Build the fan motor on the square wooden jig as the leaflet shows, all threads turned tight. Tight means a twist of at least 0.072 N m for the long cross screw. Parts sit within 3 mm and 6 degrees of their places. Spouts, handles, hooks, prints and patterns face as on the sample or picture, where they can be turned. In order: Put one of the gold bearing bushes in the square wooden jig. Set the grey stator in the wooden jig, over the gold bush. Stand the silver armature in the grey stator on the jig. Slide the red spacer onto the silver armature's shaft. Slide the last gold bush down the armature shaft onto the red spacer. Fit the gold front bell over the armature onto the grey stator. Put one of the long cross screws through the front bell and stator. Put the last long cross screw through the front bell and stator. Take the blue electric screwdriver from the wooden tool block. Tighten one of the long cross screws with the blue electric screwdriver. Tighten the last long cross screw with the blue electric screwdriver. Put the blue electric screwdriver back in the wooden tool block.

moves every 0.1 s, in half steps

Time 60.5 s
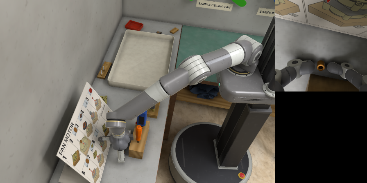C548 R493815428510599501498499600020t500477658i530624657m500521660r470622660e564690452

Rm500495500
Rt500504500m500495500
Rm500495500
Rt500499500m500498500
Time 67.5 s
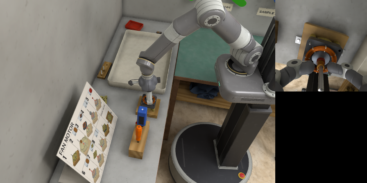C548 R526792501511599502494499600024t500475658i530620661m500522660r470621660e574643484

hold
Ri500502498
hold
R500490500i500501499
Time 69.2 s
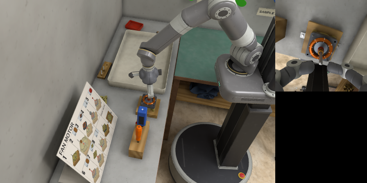C548 R526778501510599502493499600025t500474658i530625657m500523661r470625657e583635485

Rt500463521m500542520
Rt500446517m500555515
Rt500448506m500549505
Rt500468499m500530498
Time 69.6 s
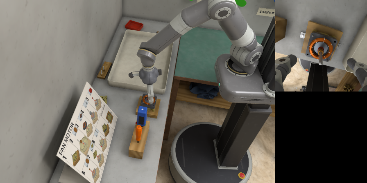C548 R526778501510599502493499600129t500425680i530625657m500577681r470625657e583635485

Rt500482496
hold
hold
R496482501499500502500t500507499m500492499
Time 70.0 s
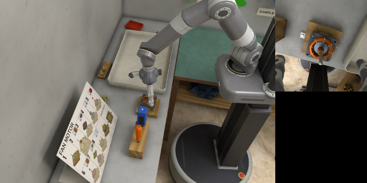C548 R526778501510599502493499600152t500407676i530625657m500590679r470625657e583635485

R488466503500500508500t500512500m500489500
R475466507499498519500t500510499m500490499
R458478507497496528500t500509499m500490500
R441494512497496532500t500507499m500489499
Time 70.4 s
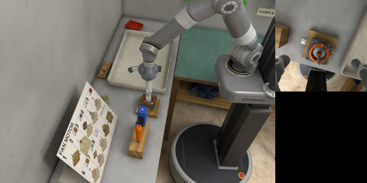C548 R520772502497600501492499600134t500420676i530625657m500577678r470624657e588630488

R427504514495496535500t500507500m500489500
R416512517496494537500t500507500m500489500
R406518520496494537500t500507500m500488500
R400524520496494530500t500507499m500495500
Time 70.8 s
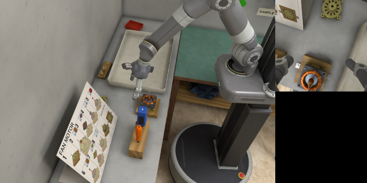C548 R502774506471596497488499599111t500428676i530625657m500563678r470624657e583632497

R396526521497494526500t500508499m500495500
R397526518496494522500t500508500
R397526517495492518500t500501500m500498500
R398530514496492514500t500505501i500497503m500486500r500497503
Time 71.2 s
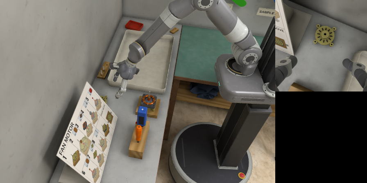C548 R478780510457590493482499598100t500435676i530625657m500558678r470624657e570641510

R401534509497494511500t500501500i500501500m500499500r500501500
R416540499496496509500t500505500
R435542491498498509500i500501499r500501499
R460536490
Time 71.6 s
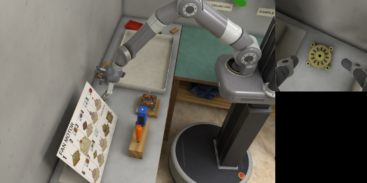C548 R460788511452587490479500598094t500438676i530624657m500556678r470624658e559654515

R481528491r500501499
R494516493499500502500i500502498
R499504498
hold
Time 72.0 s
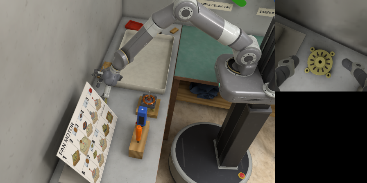C548 R457792510451587490479500598094t500440676i530623659m500557678r470623659e557658516

hold
hold
hold
R500516500
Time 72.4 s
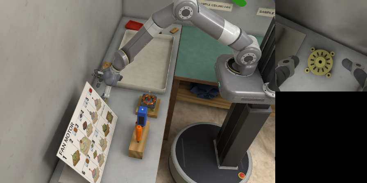C548 R457792510451587490479500598094t500440676i530623659m500557678r470623659e557658516

R500536500
R498550501
R498554501500498500500
R499550498
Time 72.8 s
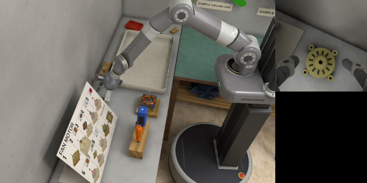C548 R457802510451587489478500598094t500440676i530623659m500557678r470623659e553665519

R500542500
R501530498
R502518499
R500508500
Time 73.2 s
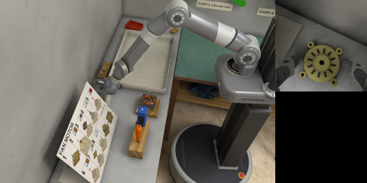C548 R457809509451587489478500598094t500440676i530623659m500557678r470623659e551671522

hold
hold
hold
R501500502t500505500i500502498m500495500
R501500504
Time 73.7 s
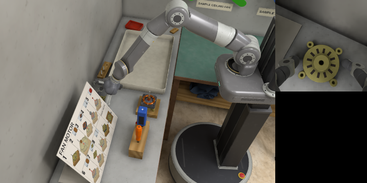C548 R457809510451587489478500598090t500441676i530623659m500555678r470623659e551671522

Rm500495500
Rm500495500
Rt500502500m500495500
Rt500504500m500495500
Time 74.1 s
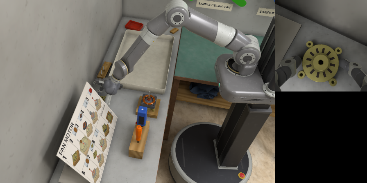C548 R457809510451587489478500598081t500444676i530622659m500549678r470623659e551671523

Rt500504500m500495500
Rt500504500m500495500
Rt500500499m500495500
Rt500504499i500502498m500494499r500501499
Rt500510499i500499501m500486498r500498502
Rt500516499i500495504m500478496r500494505
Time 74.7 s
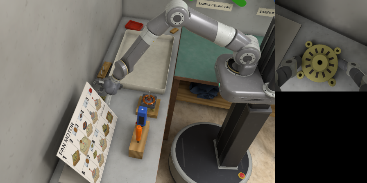C548 R457809510451587489478500598075t500447676i530621660m500545678r470622659e551671523

Rt500516499i500492506m500478496r500491507
Rt500517498i500491507m500476495r500491507
Ri500492506r500494505
Ri500492505r500497502
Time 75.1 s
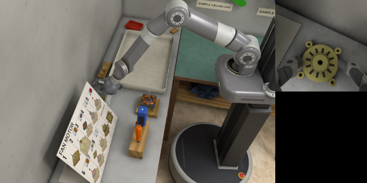C548 R457809510451587489478500598073t500449676i530612667m500545678r470611668e551671523

R500490500i500495503
R502474499i500496503r500497502
R511452501500496500500i500494503r500496502
R526434505500488500500i500495503
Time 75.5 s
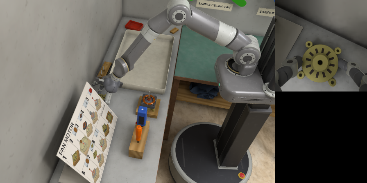C548 R458804510451587489477500597073t500449676i530607671m500545678r470608670e553666522

R545430506500478500500i500501499r500497502
R559434504500470500500r500495503
R566442498500464500500
R565450494499462498500r500498501
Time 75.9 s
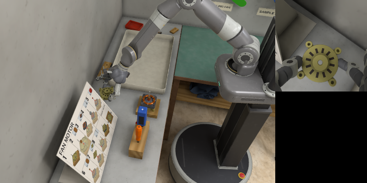C548 R470789510454586479457499590073t500449676i530602674m500545678r470602673e564653534

R565458494498462499500r500499500e545464543
R565462494498462499500e544470538
R564462492499462498500r500498501e543472534
R562464493499462498500r500497501
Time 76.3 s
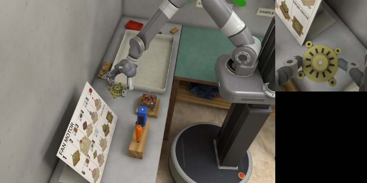C548 R485780508462586467433499574073t500449676i530603673m500545678r470601674e574645542

R562464491497464497500
R562464493497464497500r500497501
R562466493499462498500r500496501
R564466490499462498500
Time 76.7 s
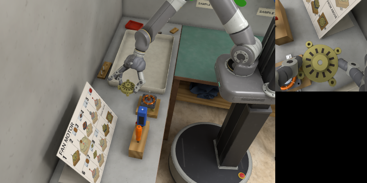C548 R499772506473587458415499553073t500449676i530603673m500545678r470597675e583639546

R564466490499462498500
R564470490499462498500
R562474491499462498500
R562480493499462498500
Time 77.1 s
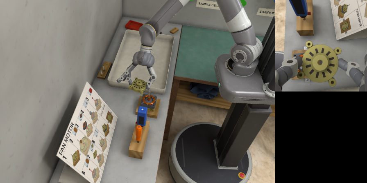C548 R513765504486587452404499527073t500449676i530603673m500545678r470594676e591634547

R559492494499466498500
R552508494499470498500
R538528496499476498500
R522546498499486498500
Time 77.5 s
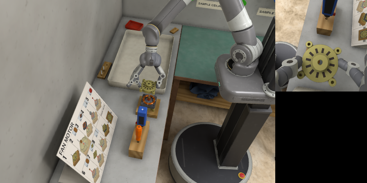C548 R525767503497587451400500504073t500449676i530603673m500545678r470594676e592634549

R508546500499494498500
R502536499
R500522500
hold
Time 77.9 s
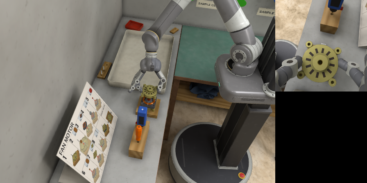C548 R526775502500587450400501501073t500449676i530603673m500545678r470594676e587639552

hold
R500500500
R500504500
R500508500498502501500
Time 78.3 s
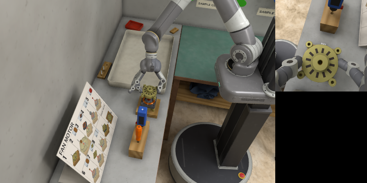C548 R526776502499587450400500502073t500449676i530603673m500545678r470594676e587639552

R502510499
R502510501
R500512500
R498512501
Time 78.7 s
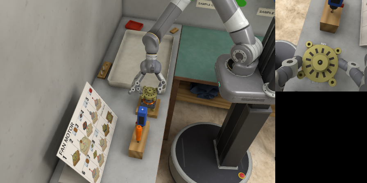C548 R526779502499586450400500502073t500449676i530603673m500545678r470594676e586641553

R500512500
R500510500
R502512499
R500514500
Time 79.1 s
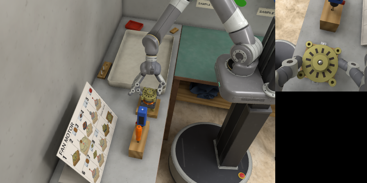C548 R526781502499586450400500502073t500449676i530603673m500545678r470594676e584643554

R500518500
R500524500
R500530500
R500530500
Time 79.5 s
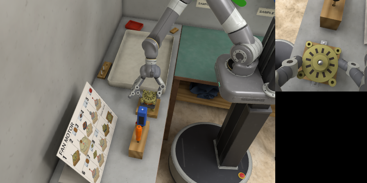C548 R526787502499586450400500502073t500449676i530603673m500545678r470594676e581646556

R500524500
R500518500
R500510500
hold
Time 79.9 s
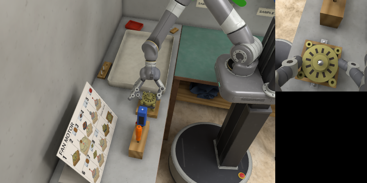C548 R526791502499586450400500502073t500449676i530603673m500545678r470594676e579649557

hold
R500498500
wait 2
Rt500508499i500503499m500487498
Rt500501500i500501500m500499500
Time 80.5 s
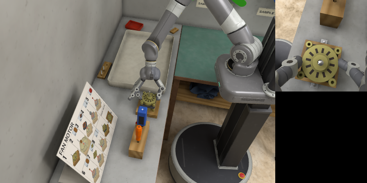C548 R526790502499586450400500502074t500448676i530604673m500545678r470594676e579649557

Rt500498500m500501500
Rt500497500m500503500
Rt500496500m500503500
Rt500492500i500506496m500510500r500509496
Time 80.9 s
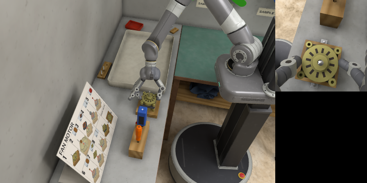C548 R526790502499586450400500502080t500445676i530603674m500549678r470594676e579649557

Rt500487500i500508495m500516500r500519490
Rt500490500i500515489m500513500
Rt500494500i500511492r500516489
Ri500514489r500513490
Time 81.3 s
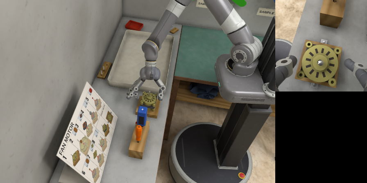C548 R526790502499586450400500502105t500435676i530612668m500563678r470615664e579649557

Ri500512490r500511492
hold
Ri500508493r500503498
Ri500505496
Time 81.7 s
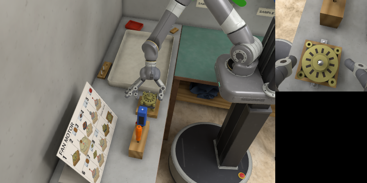C548 R526790502499586450400500502105t500435676i530621660m500563678r470624657e579649557

Ri500505496
Rr500500499
hold
Rr500502498
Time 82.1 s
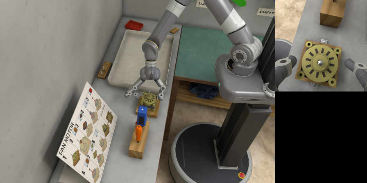C548 R526790502499586450400500502105t500434676i530623659m500563678r470621661e579649557

Ri500502498r500503497
R500492500t500509500i500502498m500492500
R500478500t500512500m500488500
R501468502m500488500
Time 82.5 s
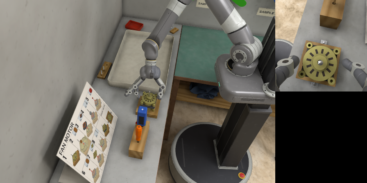C548 R526787502499586450400500503089t500442676i530622659m500555678r470620661e580648556

R501466504t500507500m500488500
R502468506502498499500t500505500m500488500
R501468510506496500500t500505500m500488500
R502468514510494499500t500508500m500488500
